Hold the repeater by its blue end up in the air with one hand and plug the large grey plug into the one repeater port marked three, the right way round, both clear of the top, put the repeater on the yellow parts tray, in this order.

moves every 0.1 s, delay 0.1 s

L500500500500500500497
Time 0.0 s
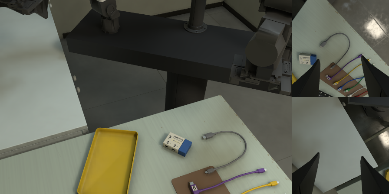C545 R415613450499600502595501469075 L567625383500600500595500469075

L496502499500498500500
L490505496499494500500
L483509494499489501500
L476513493500485501500
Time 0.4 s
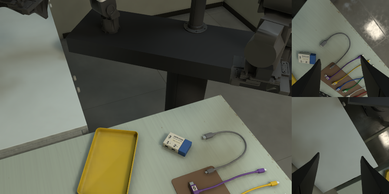C545 R415613450499600502595501469075 L565626383500600499597500475072

L473514492500483500500
L473515491499482500500
L473514491499482501500
L473514491499481501500
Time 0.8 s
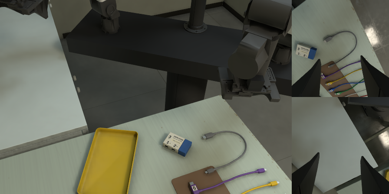C545 R415613450499600502595501469075 L556631381500600500600500497072

L472515490499481501500
L472517489499481501500
L472517489499481500500
L472517489499481500500
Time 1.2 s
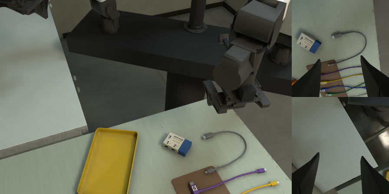C545 R415613450499600502595501469075 L547636378500600500597500523072

L472517490499482501500
L473519490499482501500
L474520491499482500500
L474520492499482500500
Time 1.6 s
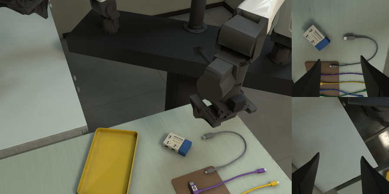C545 R415613450499600502595501469075 L539642376500600500590500544072

L475519493499482500500
L476520493499481501500
L476521493499481501500
L476521493499481500500
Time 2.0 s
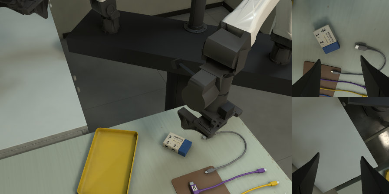C545 R415613450499600502595501469075 L530650374500600500574500567072

L477520494500483500500
L479518494499485500500
L483515494499488500500
L486512495499491500500
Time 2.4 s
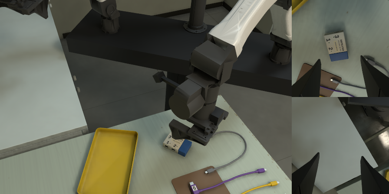C545 R415613450499600502595501469075 L523656372500600500559500581072

L490509495499494501500
L493506497
hold
hold
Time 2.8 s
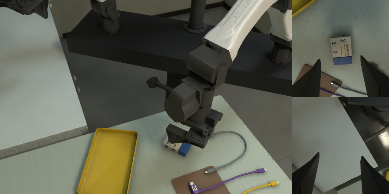C545 R415613450499600502595501469075 L520658371500600500552500586072

L497506499500500499494
L501515502501500499500
L504525505502499498500
L507533505502499497500
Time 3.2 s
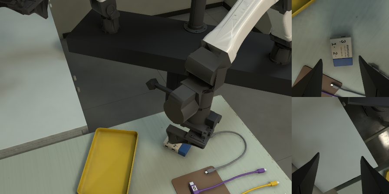C545 R415613450499600502595501469075 L521660371500600500552500586066

L508536502501498497500
L506532502501499497500
L505525502
L504519501
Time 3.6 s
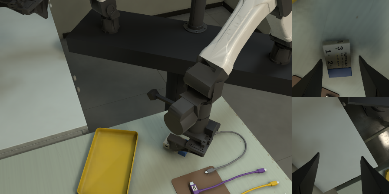C545 R415613450499600502595501469075 L522669372502600501551498586066

L504515501501499498500
hold
hold
L503508500
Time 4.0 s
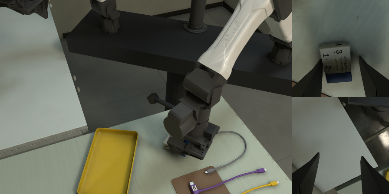C545 R415613450499600502595501469075 L522673372502600502551497586066

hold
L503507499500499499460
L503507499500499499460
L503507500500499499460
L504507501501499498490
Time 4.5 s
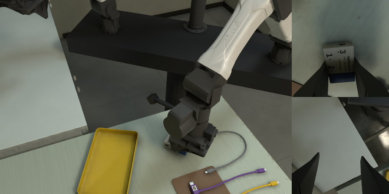C545 R415613450499600502595501469075 L522673372502600502551498586045

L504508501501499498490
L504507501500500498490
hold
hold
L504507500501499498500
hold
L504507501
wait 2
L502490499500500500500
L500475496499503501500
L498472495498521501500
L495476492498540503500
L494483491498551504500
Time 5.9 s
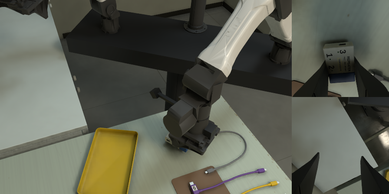C545 R415613450499600502595501469075 L523668373503600503565496576045

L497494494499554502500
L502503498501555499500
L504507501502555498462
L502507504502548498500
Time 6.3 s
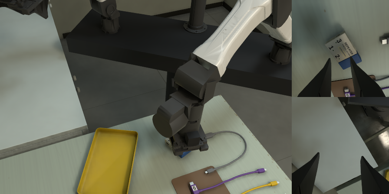C545 R415613450499600502595501469075 L521664370500600499599501513035

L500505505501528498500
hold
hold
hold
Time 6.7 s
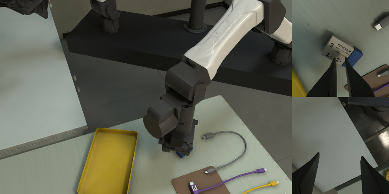C545 R415613450499600502595501469075 L522664370500600500598499480005

L500500500500500500500
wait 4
L500500501500488500540
L500500501500475500540
L501499501500464500540
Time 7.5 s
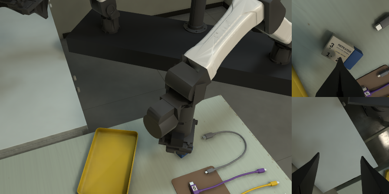C545 R415613450499600502595501469075 L522665370500600499599500485005

L501495498499458501540
L499492495498458501526
L498491495497461502500
L497492495497470502500
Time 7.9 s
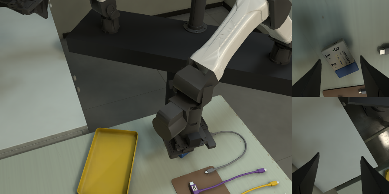C545 R415613450499600502595501469075 L522666372502600501593497536071

L499493497498479501500
L499495497499489501500
L500495497
L500494496498498502500
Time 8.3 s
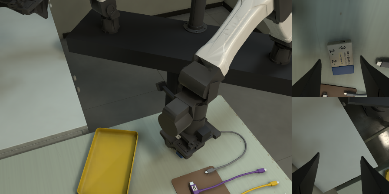C545 R415613450499600502595501469075 L522666371502600501578498562071

hold
hold
L503506499500498500496
L506516501502498499500
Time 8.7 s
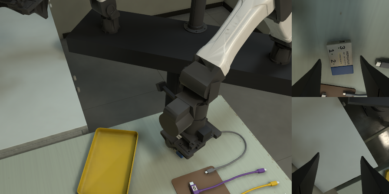C545 R415613450499600502595501469075 L522666372502600501578498562071

L506519500502498499500
L504519499
L505518501502498499500
L505516502
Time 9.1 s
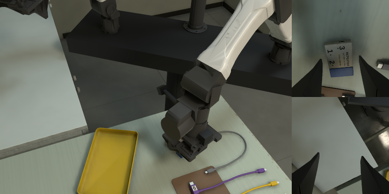C545 R415613450499600502595501469075 L523669371501600501577498563067

L505513502
hold
hold
hold
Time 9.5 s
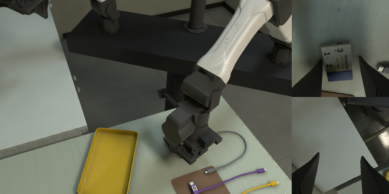C545 R415613450499600502595501469075 L523672371502600502577497564067

L502507501502498500460
L502507501502498500460
L502507500501499500460
L502507500501499500490
L502507501501499499490
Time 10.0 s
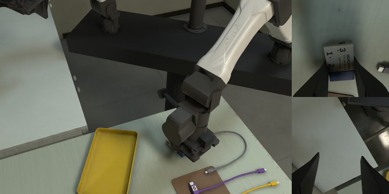C545 R415613450499600502595501469075 L523672371502600502577497564045

L502507501501499499490
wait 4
L500489499500499500500
L498473497499503501500
L497471496499521502500
L495476493498541504500
L494484492498553505500
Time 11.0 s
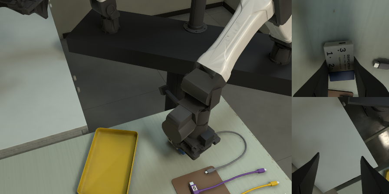C545 R415613450499600502595501469075 L524669372504600504579494561045

L496495496499556503500
L499503502501556500500
L501506504502556498500
L501505504502557498500
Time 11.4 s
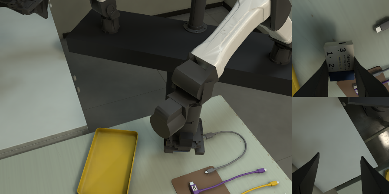C545 R415613450499600502595501469075 L522663369499600500599501487045

L499503502501557499500
L498501501501557500500
L497501501501556500500
L498501501501556500500
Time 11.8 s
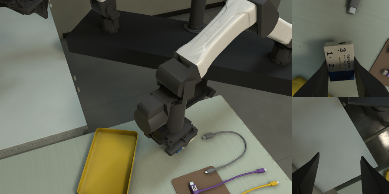C545 R415613450499600502595501469075 L523664370500600501562500422045

L500503502501553500500
L503513505501536499500
L503518505
L500516502498505501500
